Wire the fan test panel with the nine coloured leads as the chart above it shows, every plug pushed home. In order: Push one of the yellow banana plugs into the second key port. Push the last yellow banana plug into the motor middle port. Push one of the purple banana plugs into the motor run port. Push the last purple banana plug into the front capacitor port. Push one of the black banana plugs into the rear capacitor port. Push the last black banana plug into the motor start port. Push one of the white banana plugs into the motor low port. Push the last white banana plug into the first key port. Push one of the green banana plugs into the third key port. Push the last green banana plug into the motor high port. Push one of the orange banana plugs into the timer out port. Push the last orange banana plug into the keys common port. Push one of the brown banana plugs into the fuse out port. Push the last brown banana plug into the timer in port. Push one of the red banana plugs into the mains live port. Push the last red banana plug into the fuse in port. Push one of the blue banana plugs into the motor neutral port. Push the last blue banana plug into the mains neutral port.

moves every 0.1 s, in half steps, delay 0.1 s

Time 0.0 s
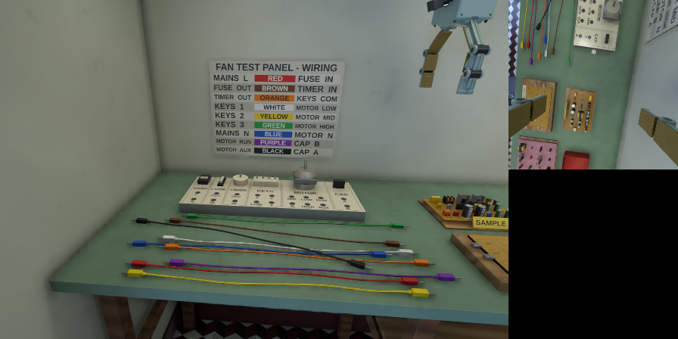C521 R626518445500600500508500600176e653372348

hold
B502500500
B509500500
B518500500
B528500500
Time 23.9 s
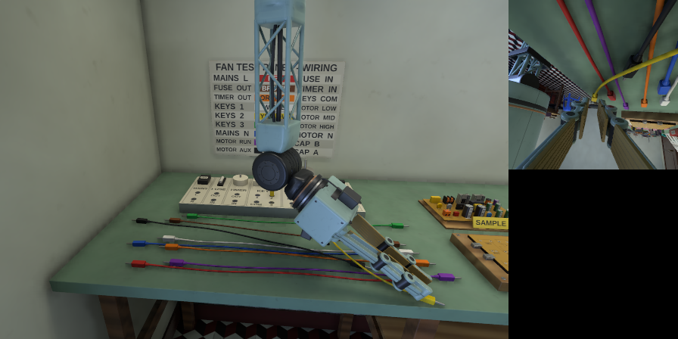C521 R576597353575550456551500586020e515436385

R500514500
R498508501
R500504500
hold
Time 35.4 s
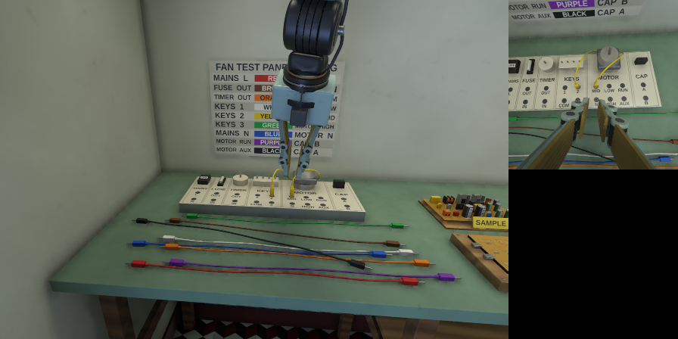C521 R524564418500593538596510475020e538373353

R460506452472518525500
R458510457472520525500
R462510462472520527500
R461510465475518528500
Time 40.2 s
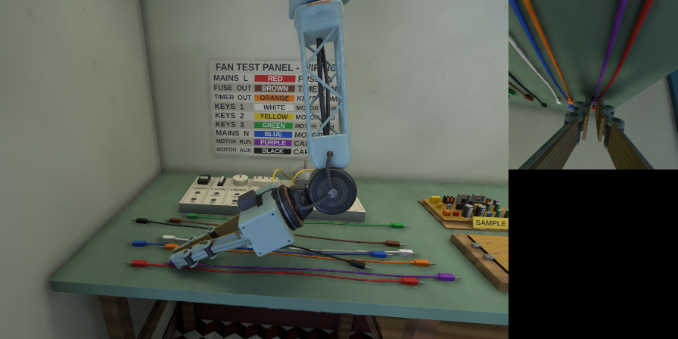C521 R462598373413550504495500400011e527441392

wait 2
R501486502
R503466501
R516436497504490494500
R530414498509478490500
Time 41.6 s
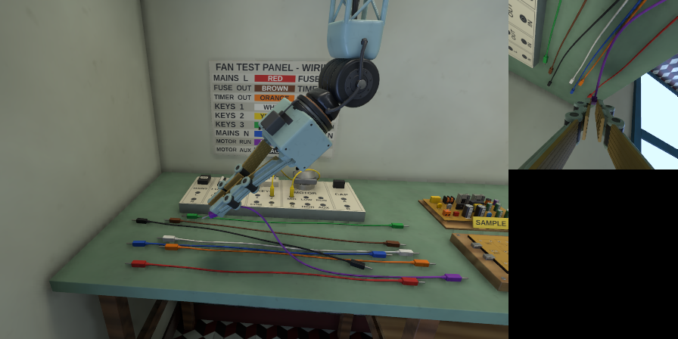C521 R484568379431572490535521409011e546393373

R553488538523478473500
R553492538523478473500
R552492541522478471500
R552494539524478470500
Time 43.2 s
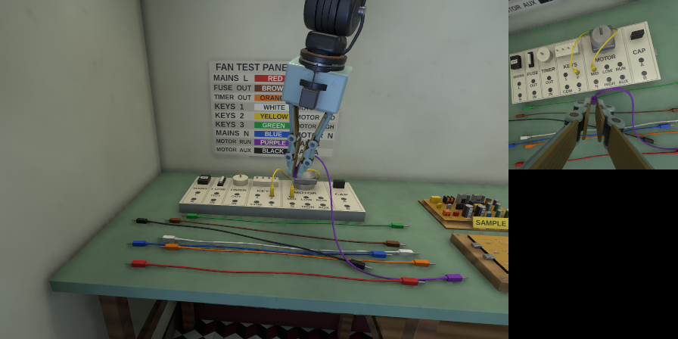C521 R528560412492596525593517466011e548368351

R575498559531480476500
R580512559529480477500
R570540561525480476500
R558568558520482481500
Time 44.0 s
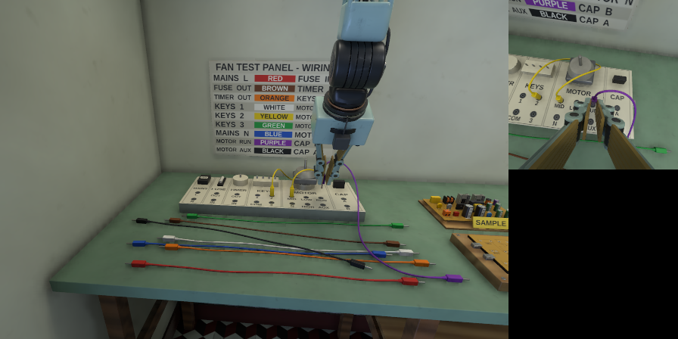C521 R549578432504587549600500492011e551386369

R502522504
hold
hold
hold
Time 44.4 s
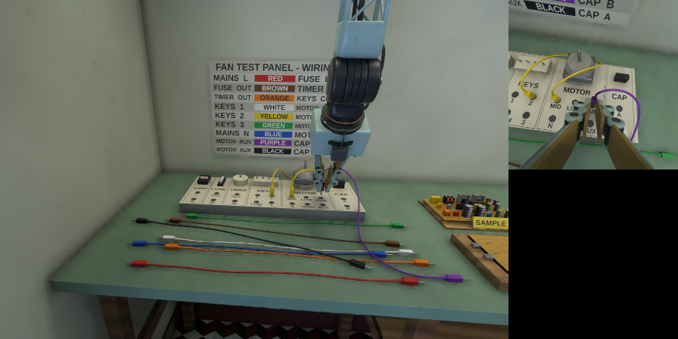C521 R549582433504586550600500492011e550393374

hold
R500506500
R500512500
R499516503
R499514503
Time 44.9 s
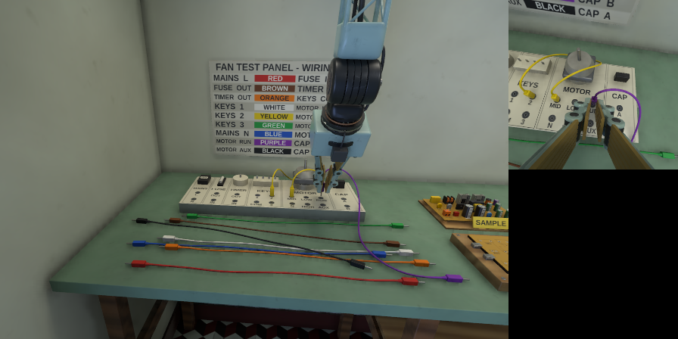C521 R549584433504587550600500492011e550394375

R500514500
R499516498
hold
R500504500
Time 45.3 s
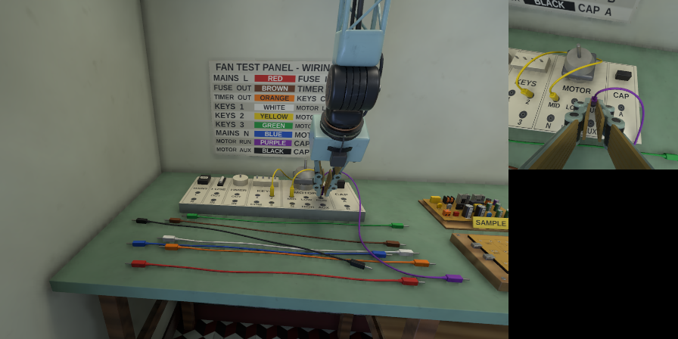C521 R549586433504586550600500492011e549396376

hold
hold
R500506500
R500512500
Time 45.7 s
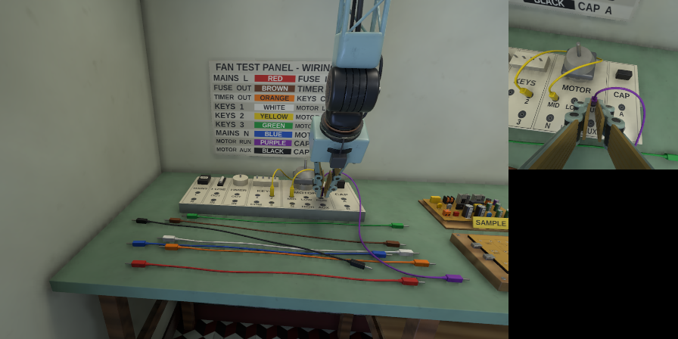C521 R549587433504586550600500492011e549397377

R501520502
R500524504
R500524504
R500522504
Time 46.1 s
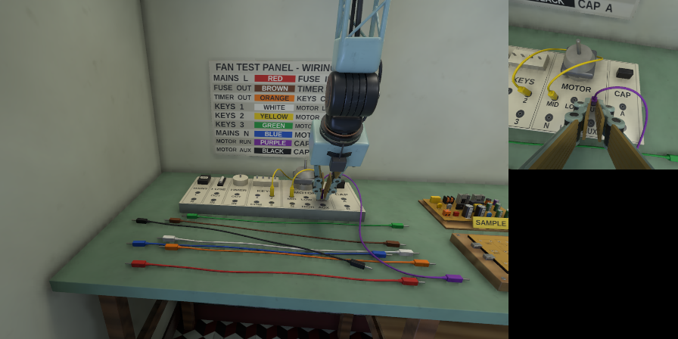C521 R549589433504586551600500492011e549399378

R501522506
hold
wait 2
R500514504
R501506502
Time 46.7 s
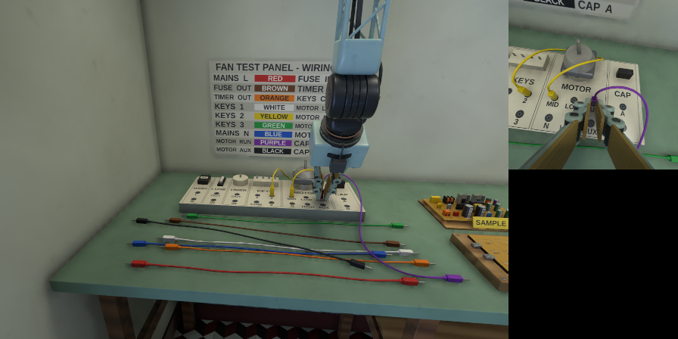C521 R549589433504586552600500492011e548399378

R501502502
R500498500
R500498500
hold
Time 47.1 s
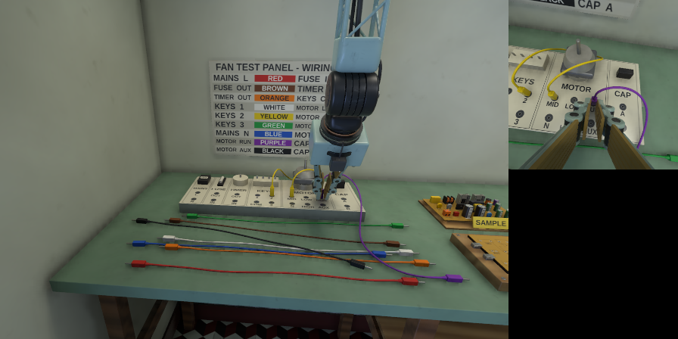C521 R549589433504586550600500492011e549398378

hold
R500498500500500500510
R500498500500500500509
hold
hold
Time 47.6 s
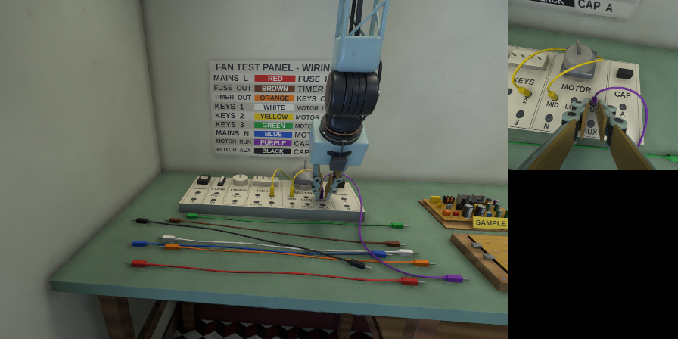C521 R549588433504587550600500492020e549398378

R499492494
R498478486
R497452473
R496428460498498501500
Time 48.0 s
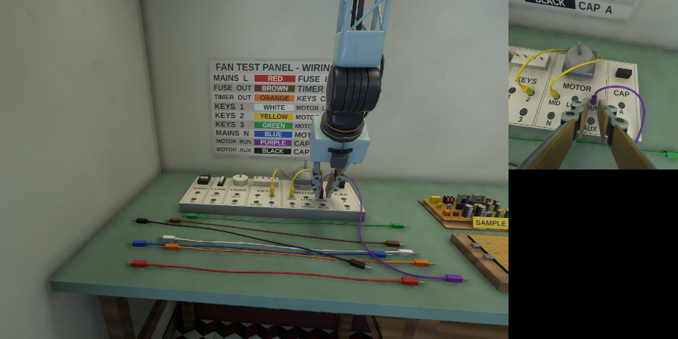C521 R549585431504586550600500492020e549396376

R497412447493492503500
R498406440485482504500
R507424436476474504500
R519450427470472500500
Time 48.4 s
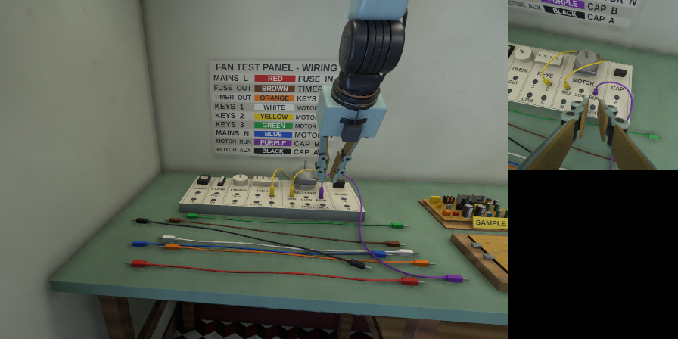C521 R549568420499589545600501501020e553379363

R529480426467472495500
R533500429466474493500
R533510436467474490500
R534516442468474486500
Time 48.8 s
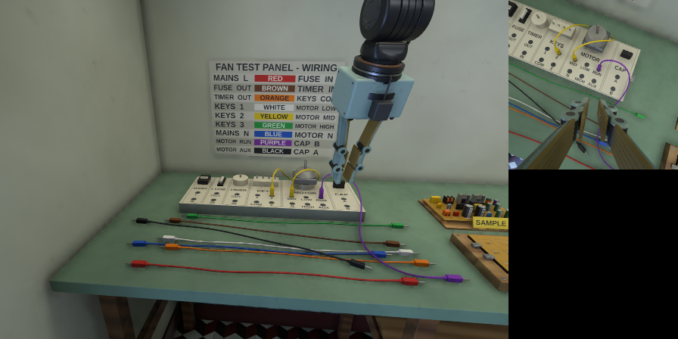C521 R555564405495597525598500520020e563368354

R529518446469474483500
R531516450471474482500
R530516454473474479500
R528516453473474479500
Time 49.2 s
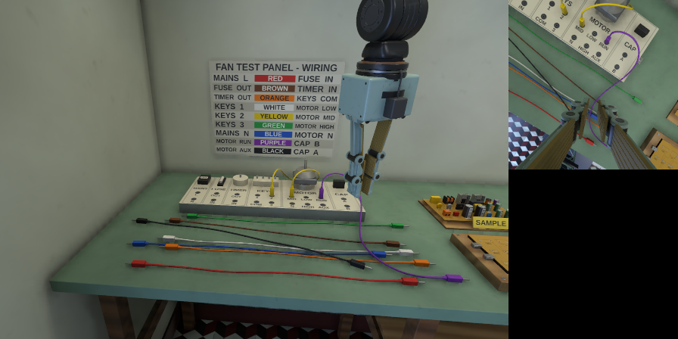C521 R561567394503600506592495538020e564369355

R525516457475474478500
R526514460477472477500
R525512461478472475500
R523512462478472475500
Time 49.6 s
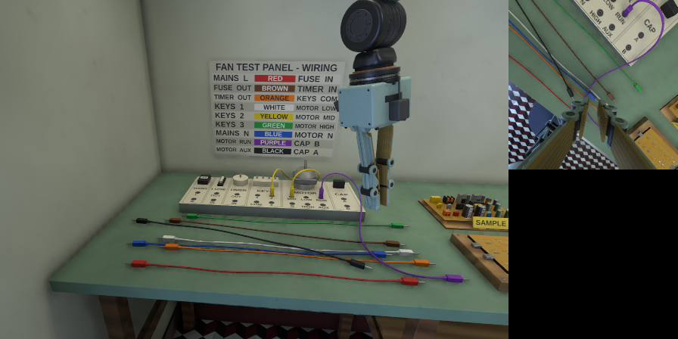C521 R567569385518598492582490557020e559373359

R521512463478474475500
R521514463480474474500
R520514465480472474500
R521514467480472474500
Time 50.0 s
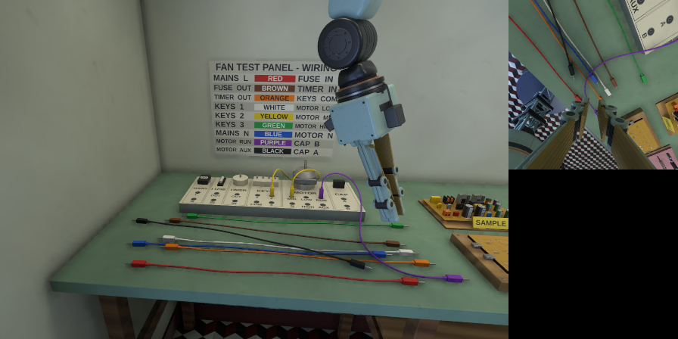C521 R571572377537592484567486573020e550379363

R520518470482472473500
R518520471482472473500
R517522469482472473500
R519526472482474473500
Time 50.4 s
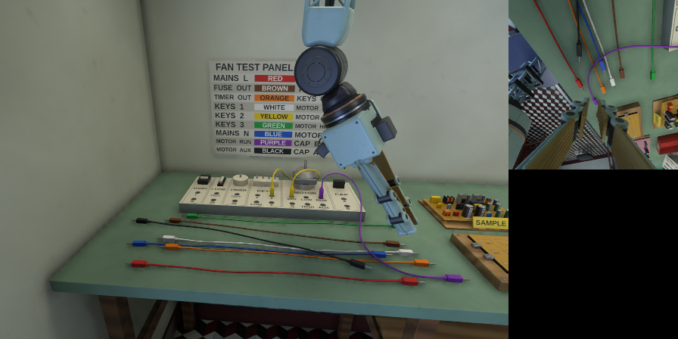C521 R575575371555581481549486586020e538389367

R516528476482474473500
R513530479483472475500
R512534482483472475500
R511538484484472474500
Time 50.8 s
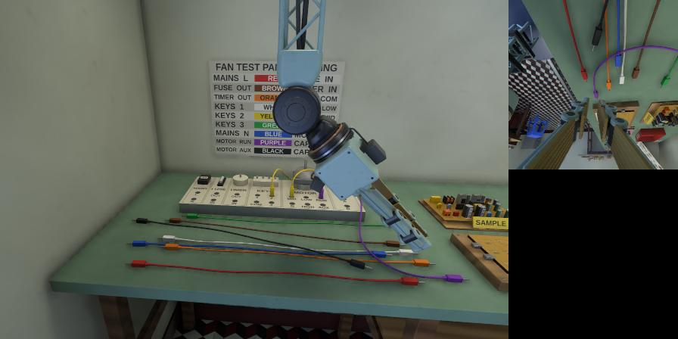C521 R579581366572568484529491595020e523404372

R509542490484470474500
R506544493485470476500
R504542498489476481500
R502538499495486489500
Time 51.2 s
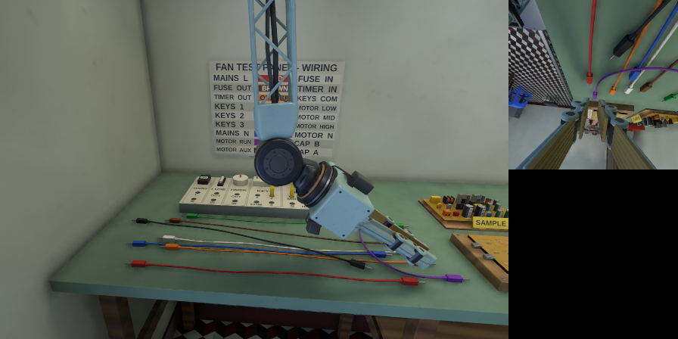C521 R581590364585553493509499600020e507425376

R502526499498494496500
R502514499
hold
hold
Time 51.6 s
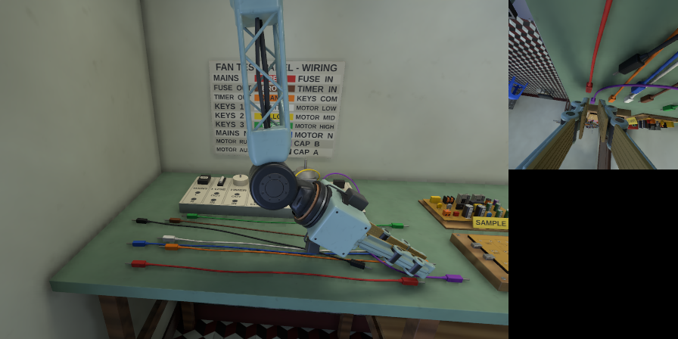C521 R581594364587549496504500600020e501435377

R515500500
R534500498
R556500498500502500500
R564500496500504500500
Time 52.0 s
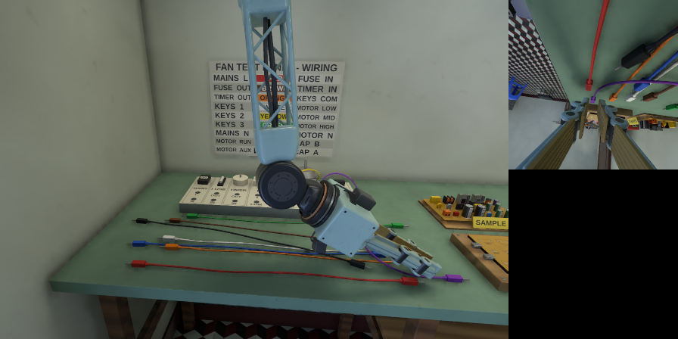C521 R586594364587550496505500600020e504435379

R560510498500504500500
R549520497
R528522499
R511518500500500500500
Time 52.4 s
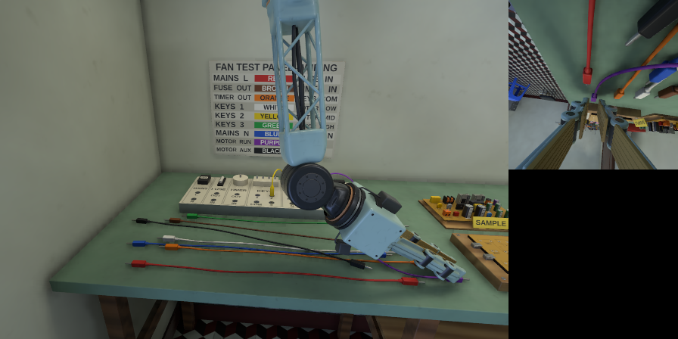C521 R597597364586550494507500600020e515437386

R500512500
R500508500
R500504500
hold
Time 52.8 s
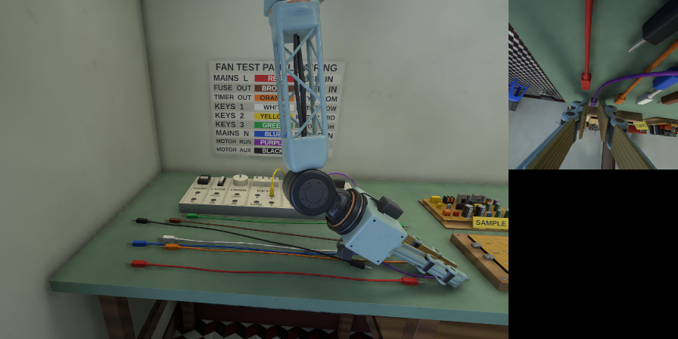C521 R598599364586550494507500600020e516441387

R500504500500500500490
R500504500500500500490
R500504500500500500491
R500502500501500502494
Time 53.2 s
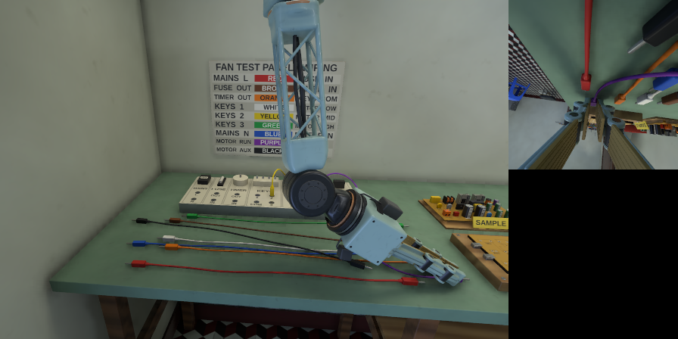C521 R597599364587549494507500600011e516441387

R500502500501500502494
R500502500500500500494
hold
hold
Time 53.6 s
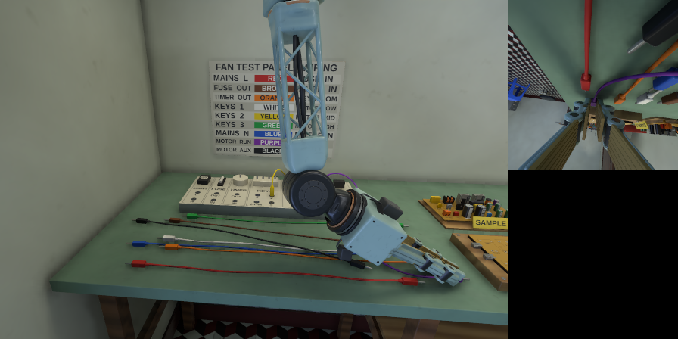C521 R597599364587549494507500600011e516441387

R500484500
R496462500501500502500
R483436501506506508500
R471420504510512513500
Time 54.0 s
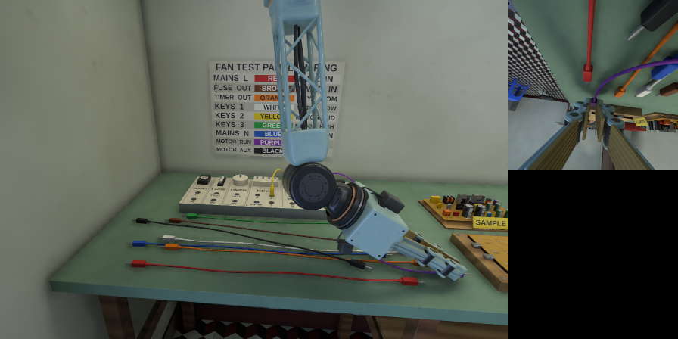C521 R597594364586551494507499600011e516437386

R463416505512516517500
R457418507514516518500
R457420512517518519500
R463422520518520523500
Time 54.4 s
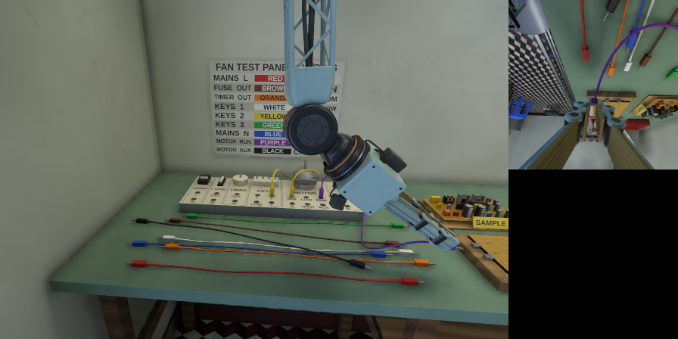C521 R589577365578562492517491598011e521410375

R470424531521522524500
R478430535521524524500
R484438538520522522500
R491450534516518517500
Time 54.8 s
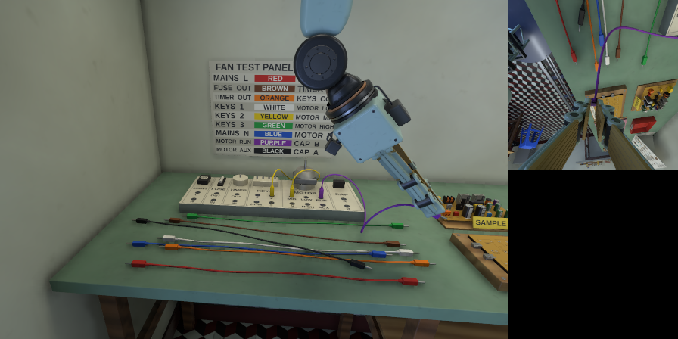C521 R583562371566575491534481592011e533385362

R494458531514516513500
R493452535518518516500
R493442544522520521500
R493434549524522525500
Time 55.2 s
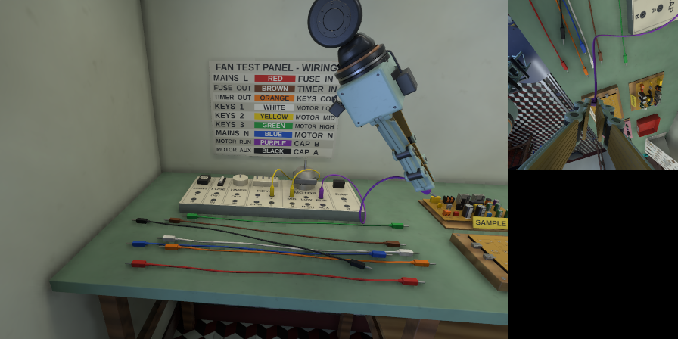C521 R581552378555583493548475584011e544371352

R492434551526522526500
R492432551526520524500
R492428551526520524500
R492428553526520526500
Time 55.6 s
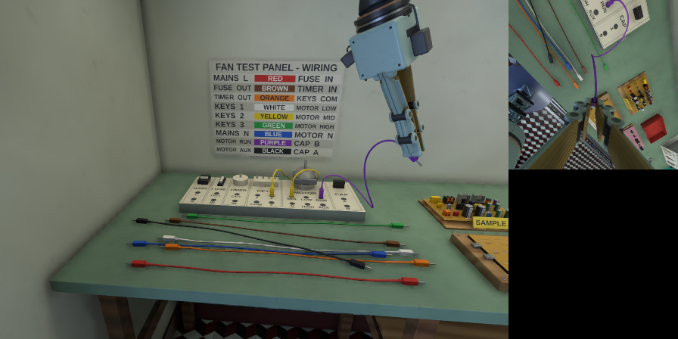C521 R579538389539592501565471570011e558356338

R493428555528520525500
R491426556530518524500
R490424559530518524500
R490422563530518524500
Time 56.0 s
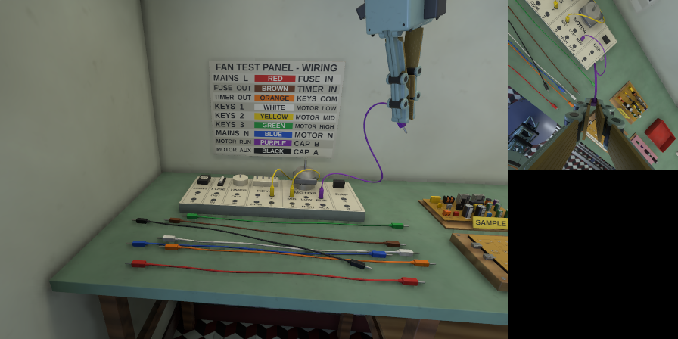C521 R577523400523596515579472554011e568345323

R490424568530516524500
R488430577530516524500
R485440591529516522500
R482454606527516523500
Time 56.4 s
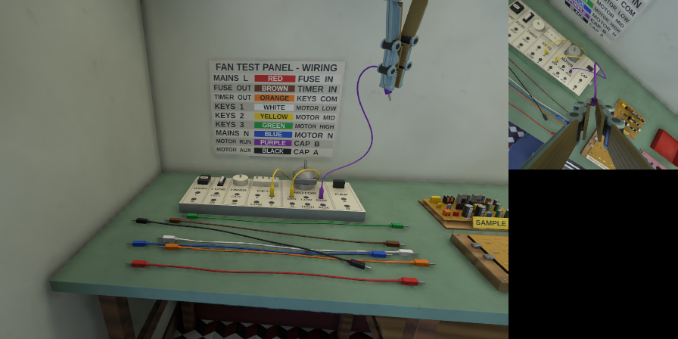C521 R575507415510594532590478538011e575339311

R479472613527514523500
R481490617527514521500
R482506615526514519500
R482532610522514517500
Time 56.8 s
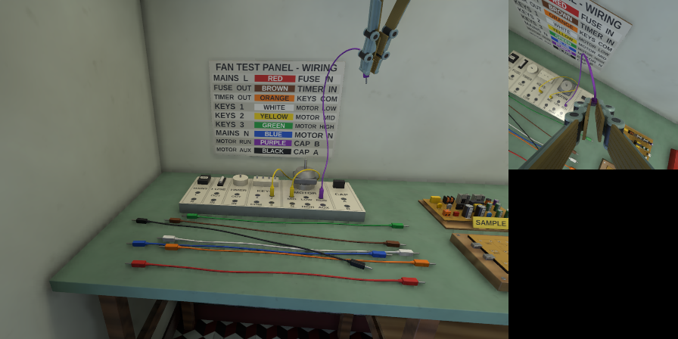C521 R570502438500589546596487525011e577341316

R486556600518514516500
R491582585513514514500
R498600566510514513500
R498612551507516510500
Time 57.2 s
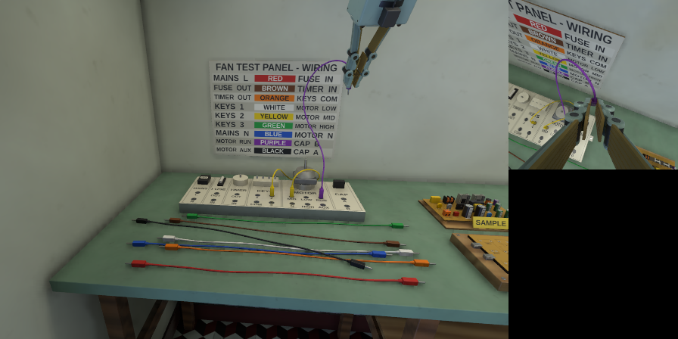C521 R568514458497585553599495513011e576351334

R499616538506516508500
R498616512502514506500
R497612482499514503500
R494594440494512502500
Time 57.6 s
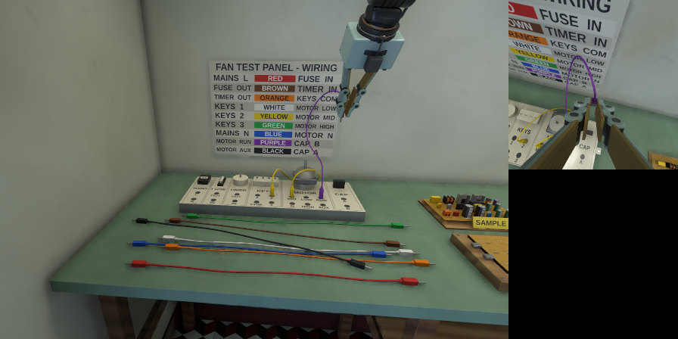C521 R568537464498583556600501503011e575365352

R491574408491512499500
R493554388490510498500
R495548387490508498500
R495544387490506498500
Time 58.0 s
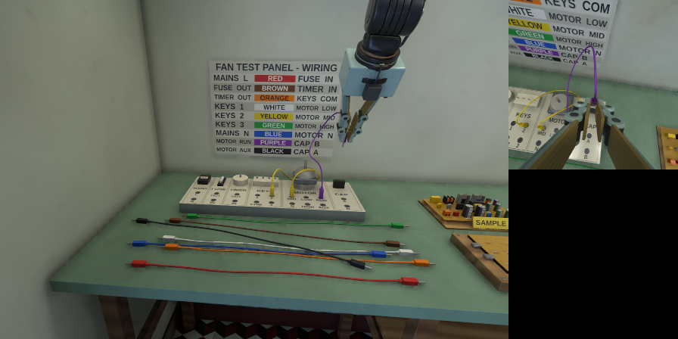C521 R566551446502585553600501495011e570370357

R492544386
R493550388
R493560398
R494578426
